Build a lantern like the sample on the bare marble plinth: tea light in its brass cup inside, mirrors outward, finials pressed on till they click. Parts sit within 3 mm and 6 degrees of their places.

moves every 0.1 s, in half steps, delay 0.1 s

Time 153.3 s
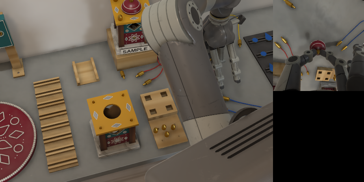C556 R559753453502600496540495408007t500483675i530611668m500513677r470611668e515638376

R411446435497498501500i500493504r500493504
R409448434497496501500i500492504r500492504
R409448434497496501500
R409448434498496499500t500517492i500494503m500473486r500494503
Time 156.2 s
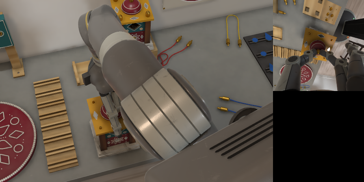C556 R484732396503600494551493414007t500483675i530595677m500513678r470595677e511618317

hold
Rm500473487
R500502500t500508497m500487495
R500504500t500499500m500500501
Rt500498500m500501500
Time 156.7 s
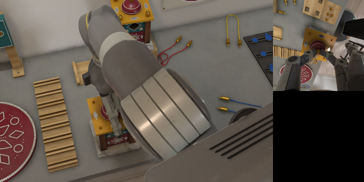C556 R484732396503600494551493414009t500482675i530595677m500514678r470595677e511618317

Rt500497500m500503500
Rt500497500m500503499
Rt500494500i500510495m500507500r500510495
Ri500517491r500517491
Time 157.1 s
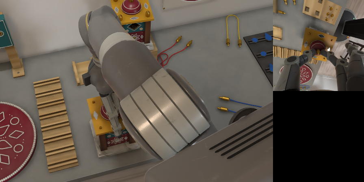C556 R484732396503600494551493414017t500478675i530597676m500518678r470597676e511619317

Rt500497500i500519489r500519489
R500492500i500516489r500516489
R500480500i500512491r500512491
R510474506i500510492m500497499r500510492
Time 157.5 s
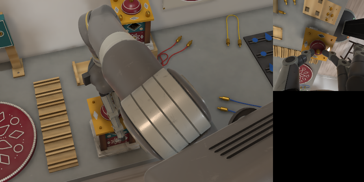C556 R484730396503600494551493414024t500475675i530618663m500522678r470618663e512618316

R527476518t500503499i500503498m500492498r500503498
R548492530t500501500i500503497m500498499r500503497
R573516538t500504499i500500499m500494498r500500499
R588540532t500500501i500503497m500504501r500503497
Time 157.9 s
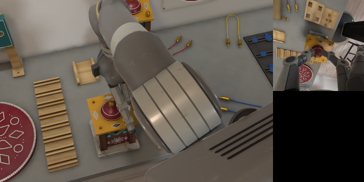C556 R494729402503600494551493414017t500477675i530622659m500517677r470622659e515616320

R590558520
R588570504
R585578493503500499500
R580580486
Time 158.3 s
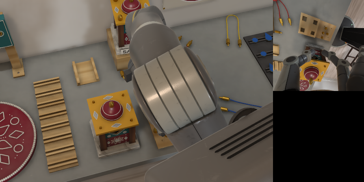C556 R516746403503600494551494414021t500476676i530625656m500521678r470625656e514617328

R576582484
R567576488503500499500
R556566495
R538550501
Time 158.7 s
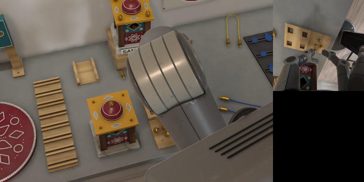C556 R529761401503600495551494414021t500476676i530625656m500521678r470625656e511621338

R521534503
R509518501
R503506499
hold
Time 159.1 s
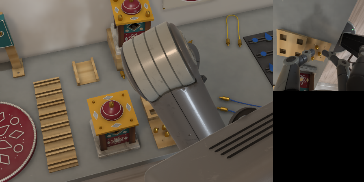C556 R532766402503600495551494414021t500476676i530625656m500521678r470625656e510623343

hold
hold
R498508503
R499518506
R499516506
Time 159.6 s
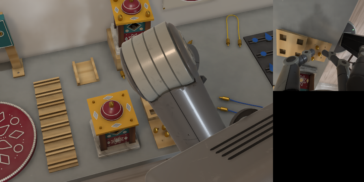C556 R531768402503600495551494414021t500476676i530625656m500521678r470625656e509624345

R501510503
R500512500
R500518500
R500516500
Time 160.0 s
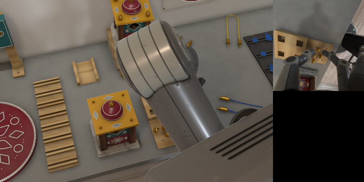C556 R531771403503600495551494414021t500476676i530625656m500521678r470625656e507626348

R501510498t500504500m500497500
R501506498t500505500m500496500
R500504500t500505500m500496500
Rt500505500m500496500
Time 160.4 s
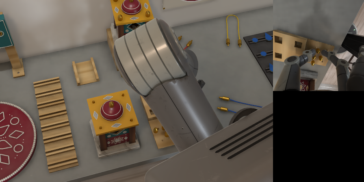C556 R531773403503600495551494414014t500480676i530625656m500518678r470625656e507626349

Rt500504500m500496500
R500500500t500501500m500499500
Rt500508497i500496503m500488495r500496503
R500498500t500515493i500493506m500478489r500493506
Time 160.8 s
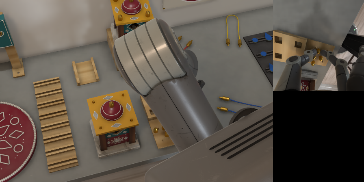C556 R531773403503600496551495414009t500483676i530624657m500515678r470624657e507626349

R497482501t500517492i500493506m500475488r500493506
R493462500i500492506r500492506
R470434504500502500500t500517492i500492506m500475488r500492506e522470446
R445412507i500492506r500492506e524468431
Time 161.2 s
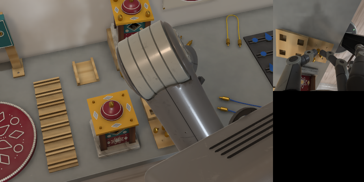C556 R528765403503600496551495414006t500485675i530614665m500514677r470614665e510622342

R429404515500502500500i500492505r500492505
R420402519500504500500i500492505r500492505
R415406523498508499500i500492505m500474488r500492505
R413412523498510499500i500492505r500492505
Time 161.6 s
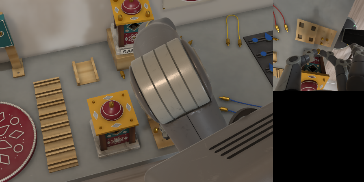C556 R511743407502600496547495412006t500485675i530605671m500514677r470605671e513618328

R410438520498512499500i500492504r500492504
R414464513500512500500
R435484509499508502500i500496502m500476488r500496502
R460498502499504502500t500516493i500497501r500497501
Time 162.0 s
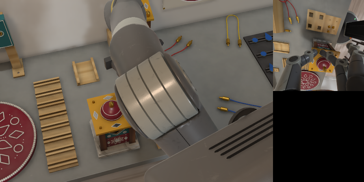C556 R494733410503600495540495409006t500485675i530597675m500514677r470597675e507621325

R483502502
hold
Rm500477489
hold
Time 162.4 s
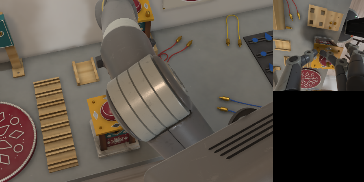C556 R492733410502600495540495408006t500485675i530594676m500514677r470594676e506622326

R500502500
R499506502
R501510503
R501512503
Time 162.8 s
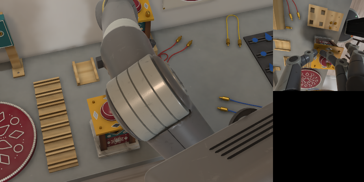C556 R491735410502600495540495408006t500485675i530595676m500514677r470594676e505622326

R500514500
R500516500
R500518500
R500518500
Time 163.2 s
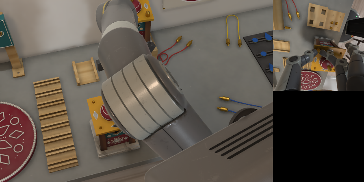C556 R491738410502600495540495408006t500485675i530595676m500514677r470595676e503623327

R501524498
R500522500t500516493m500475488
Rt500518492m500471486
R501510498m500470486
R501502498t500518492
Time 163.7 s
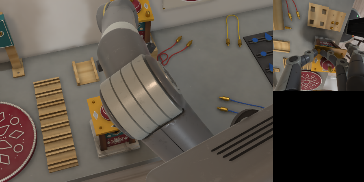C556 R491738411502600496539495408006t500486674i530595676m500515676r470595676e503623327

R501494498
R501488498
R500490500
hold
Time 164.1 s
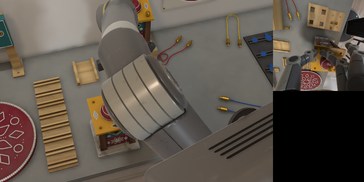C556 R492737410502600495540495408006t500485675i530595676m500514677r470595676e504623327

hold
Rt500518492m500474487
R500502500t500509497m500487495
R500506500t500499500m500500501
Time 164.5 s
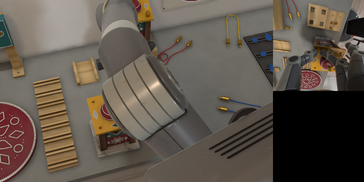C556 R491737410502600495540495408006t500485675i530595676m500514677r470595676e504623327

R500506500t500498500m500501500
Rt500497499m500502499
Rt500497499m500503499
Rt500497500m500503500
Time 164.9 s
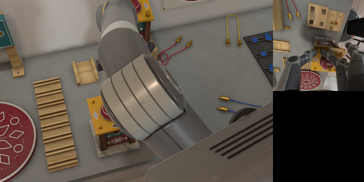C556 R491737410502600495540495408011t500482675i530595676m500516677r470595676e503623327

R500498500t500497500i500504498r500504498
R500484500t500497501i500515492m500502501r500515492
R505470499500496500500t500497501i500517491m500502501r500517491
R527468497500476500500i500516490m500502501r500516490
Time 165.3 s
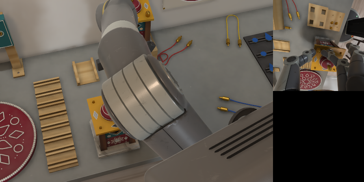C556 R491735410502600495540495408017t500479675i530603672m500519677r470603672e506622326

R553474496500450500500i500514490m500502500r500514490
R579496488500426500500i500512491r500512491
R592524477498412499500t500499500m500501500
R590552464498406499500i500505496r500505496
